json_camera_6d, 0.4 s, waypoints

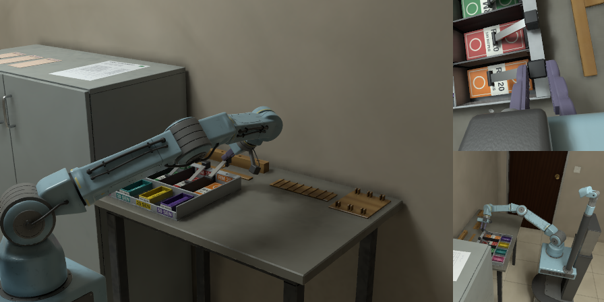R 0 17 1860, -57 49 66, 63 -26 73, 20. Base. Camera 724, -1 -95 -32
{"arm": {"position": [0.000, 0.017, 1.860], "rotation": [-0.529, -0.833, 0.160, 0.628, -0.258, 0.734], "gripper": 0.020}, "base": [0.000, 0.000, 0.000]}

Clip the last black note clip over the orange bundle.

{"arm": {"position": [0.000, 0.030, 1.865], "rotation": [-0.536, -0.826, 0.173, 0.628, -0.253, 0.736], "gripper": 0.000}, "base": [0.000, 0.000, 0.000]}
